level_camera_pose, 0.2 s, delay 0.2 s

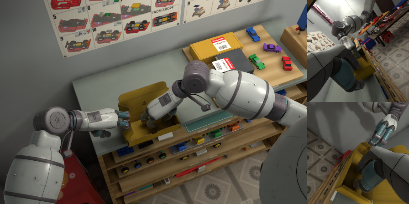R 21 1041 615, -8 99 13, -93 -2 -37, 24, tips 21 37 152, 29 80 153, 6 84 154. L -131 991 549, 23 94 24, -90 31 -31, 43, tips 22 -26 153, 30 -88 154, 6 -91 155. Base. Camera 1863, 0 83 56, 100 0 0
R505760404492599513407498463024t500500500i500500500m500500500 L467748387523594524410531469043t500500500i500500500m500500500 B500500500

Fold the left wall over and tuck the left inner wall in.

R506763404493599513407498463030t500495501i500503501 L473755390502599516407507464045i500496500m499501499
